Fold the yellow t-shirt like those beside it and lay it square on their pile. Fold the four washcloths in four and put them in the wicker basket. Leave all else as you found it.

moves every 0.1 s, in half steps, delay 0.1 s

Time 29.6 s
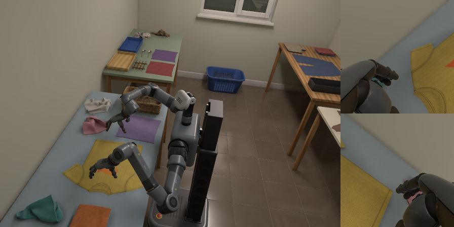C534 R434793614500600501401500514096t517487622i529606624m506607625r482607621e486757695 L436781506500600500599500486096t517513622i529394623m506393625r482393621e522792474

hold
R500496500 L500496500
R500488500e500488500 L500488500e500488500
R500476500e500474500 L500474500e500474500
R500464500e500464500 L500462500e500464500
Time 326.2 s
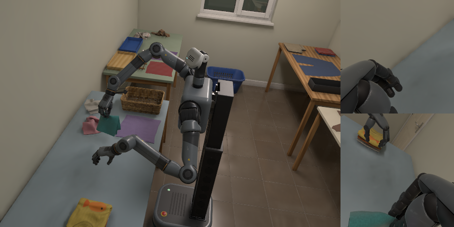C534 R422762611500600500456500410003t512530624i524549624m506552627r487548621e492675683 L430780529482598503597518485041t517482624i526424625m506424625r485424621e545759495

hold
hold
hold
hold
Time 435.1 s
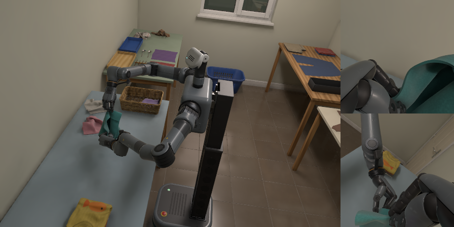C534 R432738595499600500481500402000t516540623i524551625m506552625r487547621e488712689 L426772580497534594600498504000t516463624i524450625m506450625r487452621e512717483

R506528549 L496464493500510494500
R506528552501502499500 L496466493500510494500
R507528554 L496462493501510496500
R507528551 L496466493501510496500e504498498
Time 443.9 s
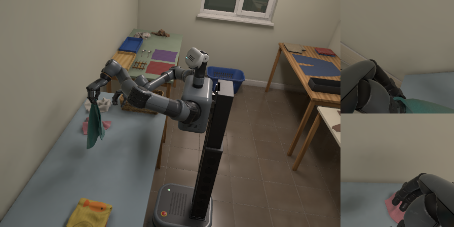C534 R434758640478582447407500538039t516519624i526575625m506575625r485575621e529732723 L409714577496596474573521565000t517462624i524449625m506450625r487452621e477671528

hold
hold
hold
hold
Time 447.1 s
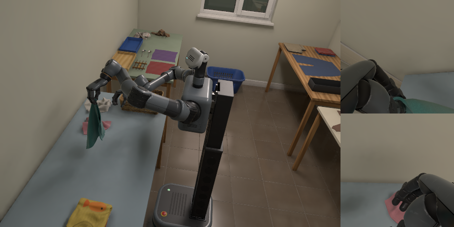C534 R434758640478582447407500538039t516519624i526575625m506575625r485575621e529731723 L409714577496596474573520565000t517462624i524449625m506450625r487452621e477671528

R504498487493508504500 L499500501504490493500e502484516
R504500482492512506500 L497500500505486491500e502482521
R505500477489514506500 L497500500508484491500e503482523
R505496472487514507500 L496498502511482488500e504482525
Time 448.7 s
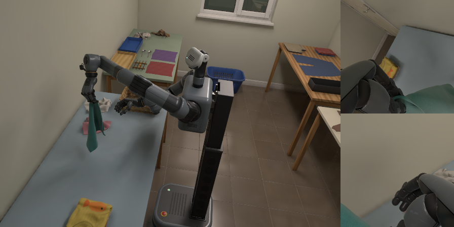C534 R441752612433548443436500576039t516519624i526575625m506575625r485575621e524763695 L408714579530594516530474592000t517462624i524449625m506451625r487452621e477665543

R511496477493510507500 L501500499507490496500
R505496486 L500498500504494498500
hold
hold
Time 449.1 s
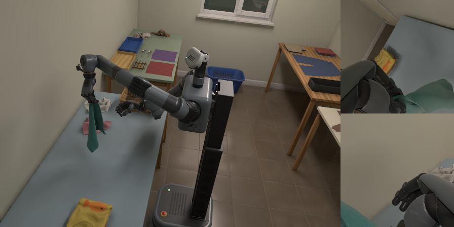C534 R442751608427543446440500580039t516519624i526575625m506575625r485575621e523765690 L408714579531592523523469592000t517462624i524449625m506451625r487452621e476665543

hold
R500500500499500501500
Re496496504
R500500500500500500500
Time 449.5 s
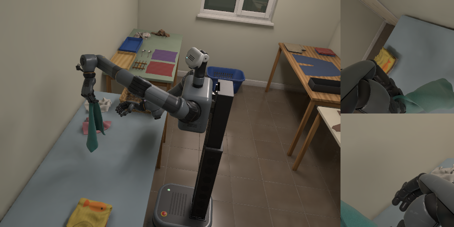C534 R442751608427542446440500580039t516519624i526575625m506575625r485575621e522765691 L408714580531592523523469592000t517461624i524449625m506451625r487452621e476666543

R501500501
hold
hold
hold
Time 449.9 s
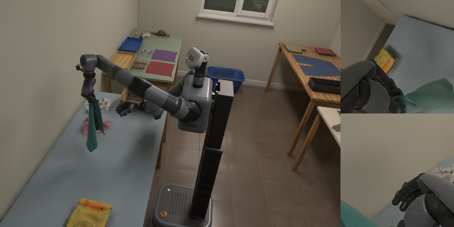C534 R442752608427542446440500580039t516519624i526575625m506575625r485575621e522765691 L408714580531592523523469592000t517461624i524449625m506451625r487452621e476666543

hold
hold
hold
hold
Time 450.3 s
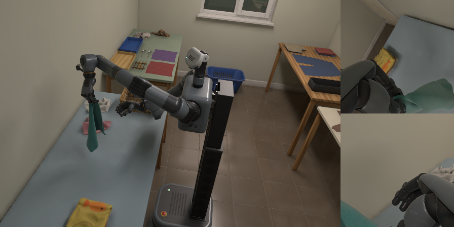C534 R442752608427542446440500580039t516519624i526575625m506575625r485575621e522765691 L408714580531592523523469592000t517461624i524449625m506451625r487452621e476666543

hold
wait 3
R501500501500502500500t500502500i500499500m500498500r500499500 L501500501501496499500
R503500503500504500500m500499500r500496500 L502500507503492500500
R503502503499506501500t501508499i500496499m500498499 L502500510504490501500
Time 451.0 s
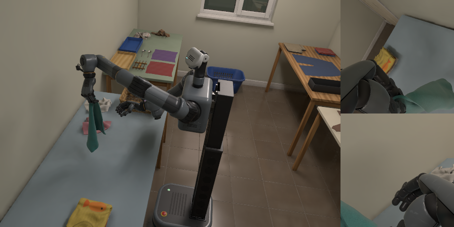C534 R442752608427542446441500581038t516520624i526574625m506574625r485574621e522765691 L408714580531592524521469593000t517461624i524449625m506451625r487452621e476666543

R504502504499508501500t500502500i500498500m500497500r500498500 L502498510504488501500
R506502503500508503500t500503500i500498500m500498500r500499500 L500498511504486501500
R506502503501510501500t501509498i500495499m500496499 L502500513507484501500
R506502505500510500500t500501500i500499500m500499500 L502500516507482501500
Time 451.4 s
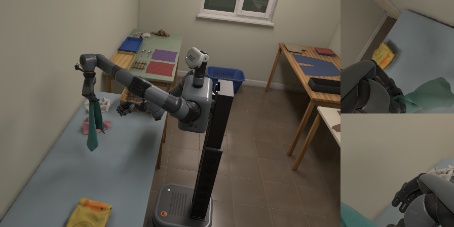C534 R443752609423541451446500584030t517524623i526572624m506571625r485571621e523767688 L408714583527592530513466593000t517462624i524449625m506451625r487452621e476666544

R506502505499510501500t500497500 L500498514507482501500e503494506
R504502504499512501500t499494501 L502498516507480501500
R503502506499512501500e508516477 L503498517506480503500
R503504506500512503500e515520476 L503498517509480503500
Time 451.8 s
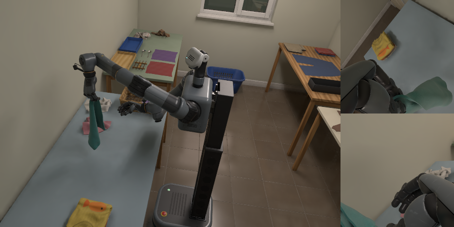C534 R444752611419540457453500588030t517524623i526571624m506570625r485571621e524769685 L408713586521590538500461592000t517462624i524449625m506451625r487452621e476665545

R503504503500512503500 L506498517509480503500
R501502501499514501500e513518471 L505498515506478503500
R501504501499514501500 L506498517506478503500
R503504503499514504500e515516470 L506498517506480503500
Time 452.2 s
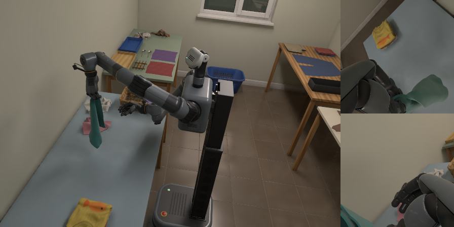C534 R444753612415539464462500592031t517523623i526571624m506570625r485571621e526772679 L409713590512588546487456589000t517462624i524449625m506451625r487452621e477664544

R500502503499514504500 L505498515504480504500
R500502503500514503500e513514469 L505500515504480504500
R500502503500512503500 L505498515504480504500
R500504500500512503500e512512470 L505498515504482504500
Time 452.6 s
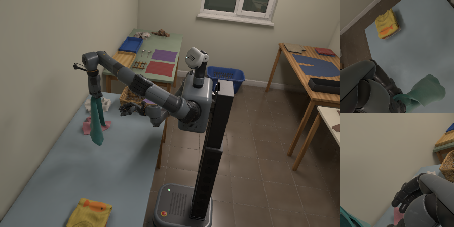C534 R444754613411536473471500596031t517523623i526571624m506570625r485571621e529775673 L409713594503587550475452584000t517462624i524449625m506451625r487452621e478663543

R500502500499512501500 L505498513504484504500
R499502501499510501500 L505498510506486503500
R497502500500510503500 L505498510504486501500
R497502500500508503500 L503500511503488503500
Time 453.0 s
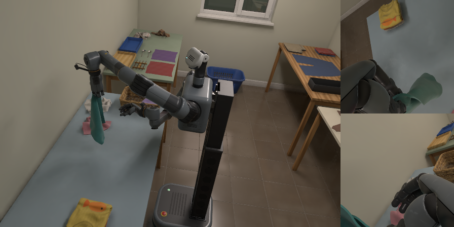C534 R444754613408535480479500598031t517523623i526571624m506570625r485571621e529776668 L410713597494585553467448579000t517462624i524449625m506451625r487452621e479662541

R497500500499506501500 L502500510501492501500
L502498504501496501500
hold
hold
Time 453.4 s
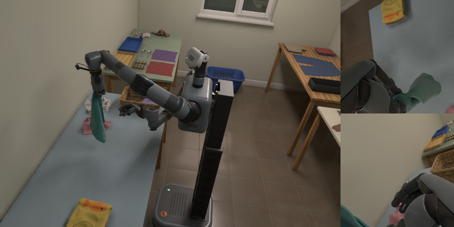C534 R443754613407534484483500599031t517523623i526571624m506570625r485571621e529776667 L410712598490584553463447576000t517462624i524449625m506451625r487452621e479662541

hold
hold
hold
hold
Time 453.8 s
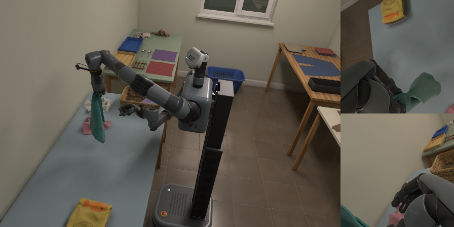C534 R443754613407534484483500599031t517523623i526571624m506570625r485571621e529776667 L410712598490584554463447576000t517462624i524449625m506451625r487452621e479662541

hold
hold
hold
hold
hold
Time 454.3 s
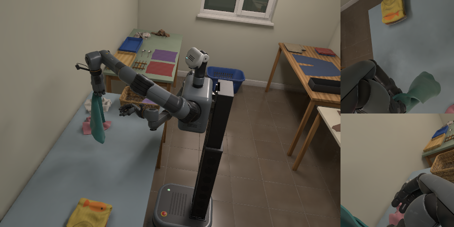C534 R443754613407534484483500599031t517523623i526571624m506570625r485571621e529776667 L410712598490584554463447576000t517462624i524449625m506451625r487452621e479662541

hold
hold
hold
hold
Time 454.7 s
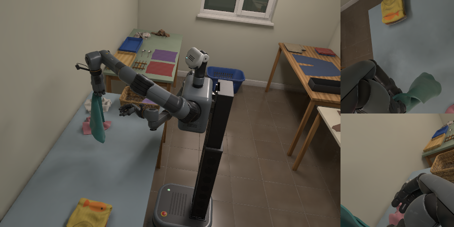C534 R443754613407534484483500599031t517523623i526571624m506570625r485571621e529776667 L410712598490584554463447576000t517462624i524449625m506451625r487452621e479662541

hold
hold
hold
hold
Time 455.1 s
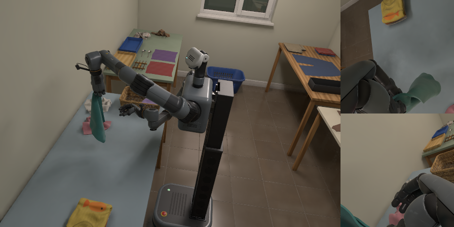C534 R443754613407534484483500599031t517523623i526571624m506570625r485571621e529776667 L410712598490584554463447576000t517462624i524449625m506451625r487452621e479662541

hold
hold
hold
hold
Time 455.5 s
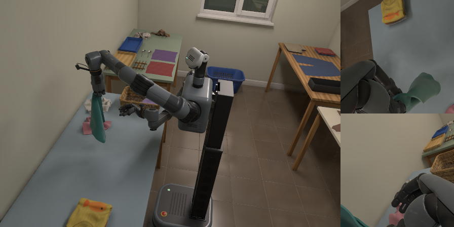C534 R443754613407534484483500599031t517523623i526571624m506570625r485571621e529776667 L410712598490584554463447576000t517462624i524449625m506451625r487452621e479662541

hold
hold
hold
hold
hold
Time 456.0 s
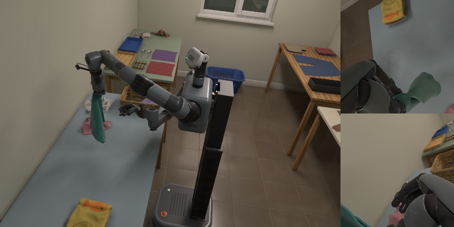C534 R443754613407534484483500599031t517523623i526571624m506570625r485571621e529776667 L410712598490584554463447576000t517462624i524449625m506451625r487452621e479662541

hold
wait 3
R494498503
R487498507
R482496510
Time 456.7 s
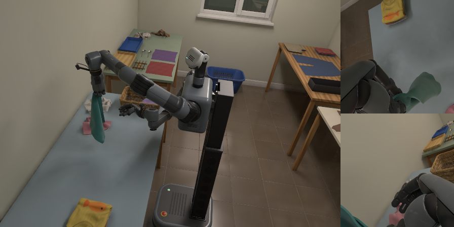C534 R442754614407534484483500599031t517523623i526571624m506570625r485571621e528776667 L410712598490584554463447576000t517462624i524449625m506451625r487452621e479662541

R478496509500498503500 L500500500
R473496511
R471494511
R469494509499498501500
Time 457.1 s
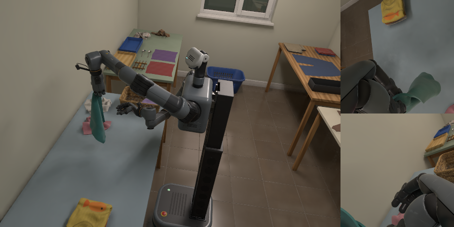C534 R437753616407533483482500598031t517523623i526571624m506570625r485571621e526775668 L410713598490584554464447576000t517462624i524449625m506451625r487452621e479662541

R468494508
R465496508500498503500
R463494509
R462496508500498503500
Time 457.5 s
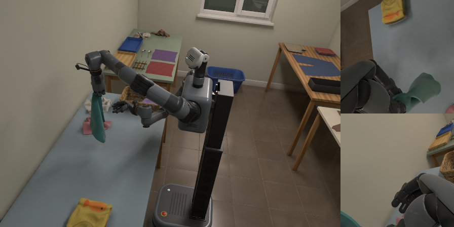C534 R429752618407532482481500598031t517523623i526571624m506570625r485571621e524773668 L410713598490584554463447576000t517462624i524449625m506451625r487452621e479662541

R463496507
R462496505
R459494503e474486498
R462496500e474486498
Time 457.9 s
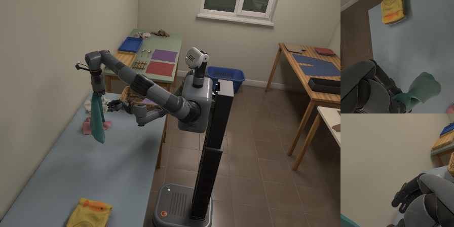C534 R421751619407531481480500598031t517523623i526571624m506570625r485571621e519771668 L410713598490584554463447576000t517462624i524449625m506451625r487452621e479662541

R467498497
R476500491
R484500485
R488500478
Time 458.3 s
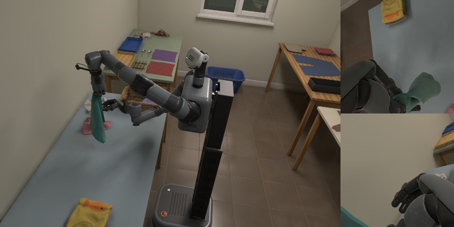C534 R414751618407531481480500598031t517523623i526571624m506570625r485571621e515769665 L410713598490584554463447577000t517462624i524449625m506451625r487452621e479662541

R491500475
R494500475
R495502479
R498502487
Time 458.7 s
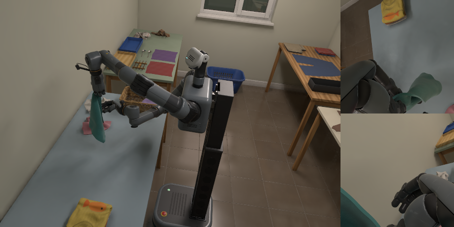C534 R412751612407531481480500598031t517523623i526571624m506570625r485571621e513768661 L410713598490584554463447576000t517462624i524449625m506451625r487452621e479662541

hold
hold
hold
hold
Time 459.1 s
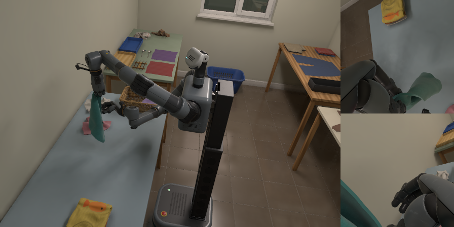C534 R412751611407531481480500598031t517523623i526571624m506570625r485571621e513768661 L410712598490584554463447577000t517462624i524449625m506451625r487452621e479662541

hold
hold
hold
hold
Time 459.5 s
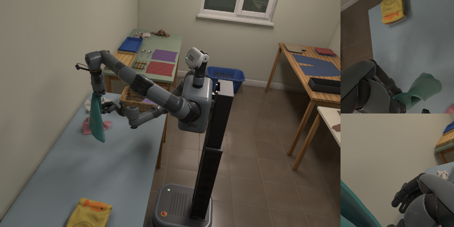C534 R412752611407531481480500598031t517523623i526571624m506570625r485571621e513768661 L410713598490584554463447576000t517462624i524449625m506451625r487452621e479662541

hold
hold
R507500510
R518500519
R525502523500498503500
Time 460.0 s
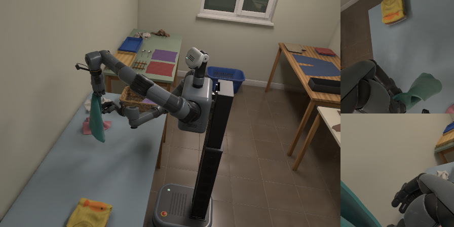C534 R413752613407531481480500598031t517523623i526571624m506570625r485571621e515769662 L410713598490584554463447576000t517462624i524449625m506451625r487452621e479662541

R527506520e521510531
R530514512499500504500e520510522
R533520501499502504500e522512512
R532530492499502507500
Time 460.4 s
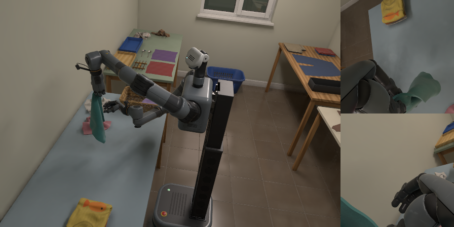C534 R419754616406528480479500598031t517523623i526571624m506570625r485571621e520771667 L410712598490584554464447577000t517462624i524449625m506451625r487452621e479662541

R528538488499502507500
R517542488499502507500
R505542489499502507500
R500540489499502507500
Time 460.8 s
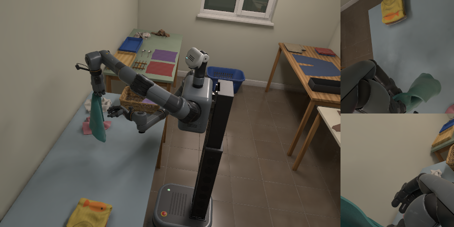C534 R424761614404523482481500598031t517523623i526571624m506570625r485571621e524774667 L410712598490584554463447576000t517462624i524449625m506451625r487452621e479662541

R498536487499502507500
R498530487499502507500
R498524490e514508480
R500514494499500501500e515508484
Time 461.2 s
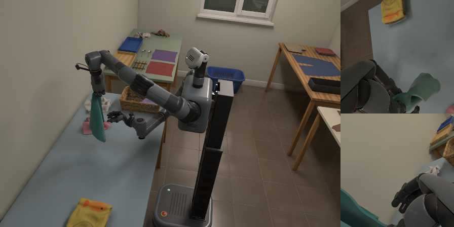C534 R424769611403518483483500598031t517523623i526571624m506570625r485571621e525775664 L410713598490584554463447576000t517462624i524449625m506451625r487452621e479662541

R500504497
hold
hold
hold
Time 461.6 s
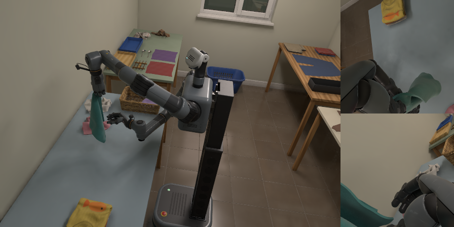C534 R423770611403518483483500598031t517523623i526571624m506570625r485571621e526775663 L410712598490584554464447577000t517462624i524449625m506451625r487452621e479662541

hold
hold
hold
hold
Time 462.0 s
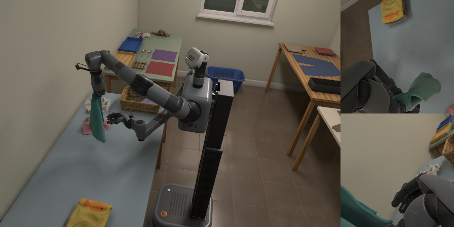C534 R423770611403518483483500598031t517523623i526571624m506570625r485571621e526775663 L410713598490584554463447576000t517462624i524449625m506451625r487452621e479662541

hold
hold
hold
hold
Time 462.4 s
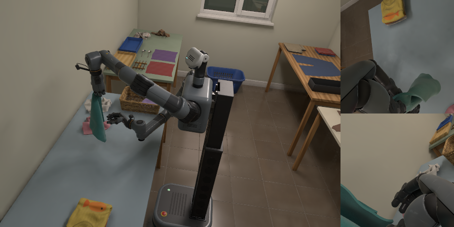C534 R423770611403518483483500598031t517523623i526571624m506570625r485571621e526775663 L410713598490584554463447576000t517462624i524449625m506451625r487452621e479662541

R494502500
R486504500e500500489
R477504501e502502480
R473506499e501502476
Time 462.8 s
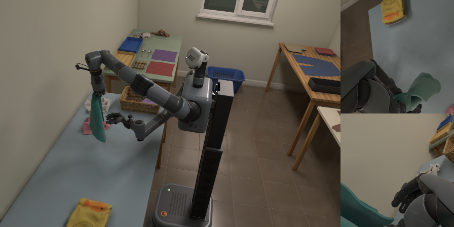C534 R421770611403518483483500598031t517523623i526571624m506570625r485571621e526775661 L410713598490584554463447577000t517462624i524449625m506451625r487452621e479662541

R472506498e499500475
R470506499501500501500e501500470
R472506501e502500469
R473504499e502498469
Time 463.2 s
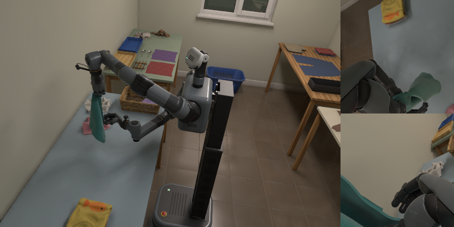C534 R414772611403517483483499599031t517523623i526571624m506570625r485571621e526775655 L410713598490584554463447576000t517462624i524449625m506451625r487452621e479662541

R477504501e502498472
R483504500e504500476
R492502500
hold
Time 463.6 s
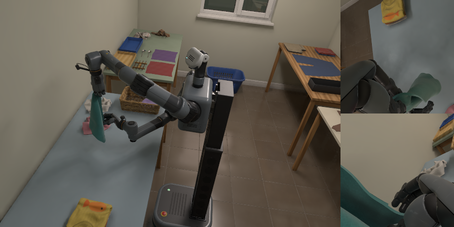C534 R410772611403517483483499598031t517523623i526571624m506570625r485571621e526775650 L410713598490584554463447576000t517462624i524449625m506451625r487452621e479662541

hold
hold
hold
hold
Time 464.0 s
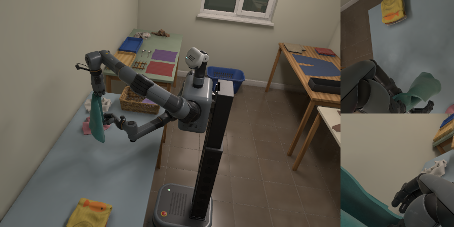C534 R410772611403517483483499598031t517523623i526571624m506570625r485571621e526775650 L410713598490584554463447576000t517462624i524449625m506451625r487452621e479662541

hold
R500500500
hold
hold
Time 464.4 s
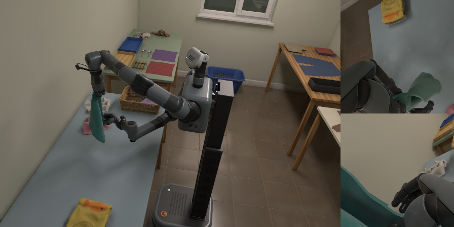C534 R410772611403517483483499598031t517523623i526571624m506570625r485571621e526775650 L410713598490584554463447576000t517462624i524449625m506451625r487452621e479662541

hold
hold
hold
hold
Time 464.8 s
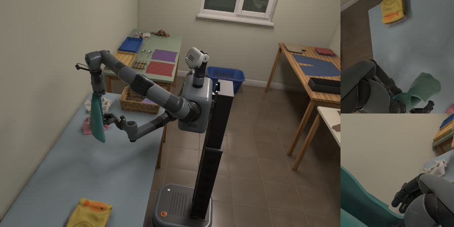C534 R410772611403517483483499598031t517523623i526571624m506570625r485571621e526775650 L410713598490584554463447576000t517462624i524449625m506451625r487452621e479662541

hold
hold
hold
Rt500501500
Rt500505500i500496500m500495500r500495500
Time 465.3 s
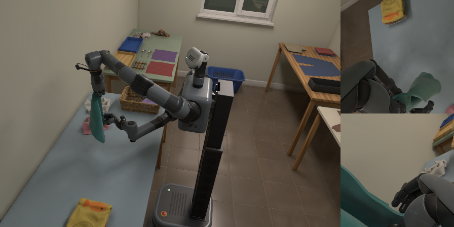C534 R410772611403517483483499598031t517523623i526571624m506570625r485571621e526775650 L410713598490584554463447576000t517462624i524449625m506451625r487452621e479662541

hold
Rt500504500i500496500m500495500r500495500
Rt500504500i500496500m500495500r500495500
Ri500496500m500495500r500495500
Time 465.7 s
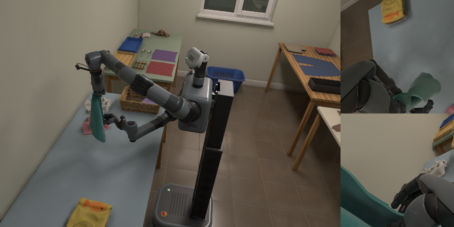C534 R410772611403517483483499598021t517528623i525567624m506565625r486565621e526775650 L410713598490584554463447576000t517462624i524449625m506451625r487452621e479662541

Rt500504500i500496500m500495500r500495500
Rt500504500i500496500m500495500r500495500
Rt500504500i500496500m500495500r500495500
Rt500504500i500496500m500495500r500495500
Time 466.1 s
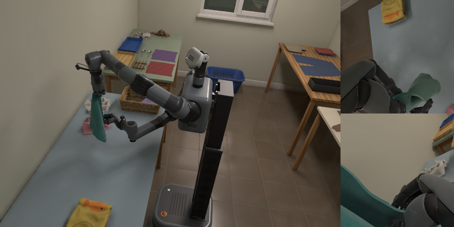C534 R410772611403517483483499598011t517533623i525561625m506558625r486559621e526775650 L410713598490584554463447576000t517462624i524449625m506451625r487452621e479662541

Rt500504500i500495500m500495500r500495500
Rt500504500i500495500m500495500r500495500
Rt500504500i500495500m500494500r500495500
Rt500505500i500495500m500494500r500495500
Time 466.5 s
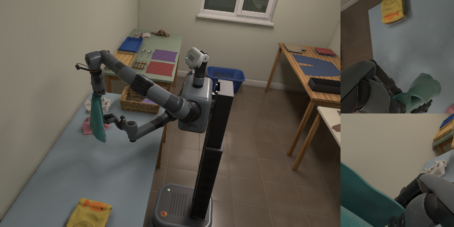C534 R410772611403517483483499598002t517536624i524556625m506553625r487553621e526775650 L410713598490584554463447576000t517462624i524449625m506451625r487452621e479662541

Rt500506500i499494500m500495499r500496500
Rt500503499i499493499
Rt501507498i500496499
Rt502519494i499490496m500492496
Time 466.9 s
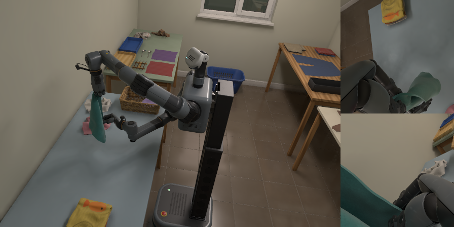C534 R410772611403517483483499598000t516535625i524552626m506551626r487548621e526775650 L410713598490584554463447576000t517462624i524449625m506451625r487452621e479662541

Rt504531488i499486493m500489494
Rt505537484i499483492m500487493
hold
hold
